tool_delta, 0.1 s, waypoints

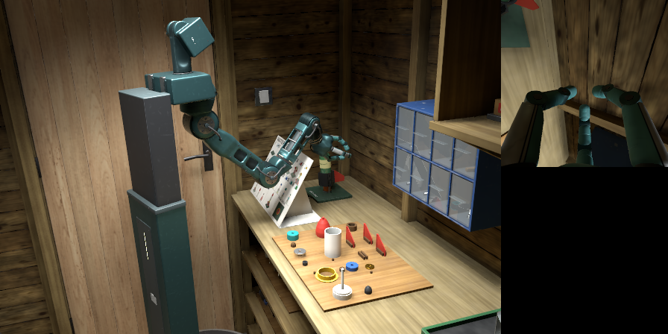R 363 586 1833, 85 47 26, 53 -77 -36, 29, tips 0 -23 153, 20 11 153, -20 12 153. Base. Camera 1627, -2 32 95, 100 5 0

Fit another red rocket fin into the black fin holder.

R502509485493483539499t500500500i500500500m500500500 B500500500
